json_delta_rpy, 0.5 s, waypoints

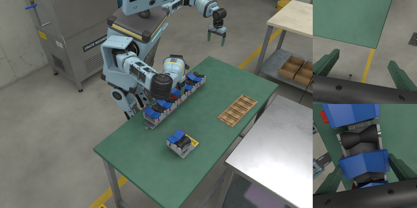R 295 -127 118, 0 0 -100, 94 -34 0, 93. L 419 440 153, 1 1 -100, -94 34 0, 104. Base. Camera 639 -1271 1150, -27 67 -69, 93 36 -3

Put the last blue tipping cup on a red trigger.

{"right": {"position": {"x": -0.2, "y": -0.3, "z": -22.8}, "grip": 0.79}, "left": {"position": {"x": 0.1, "y": -0.1, "z": 0.0}}}
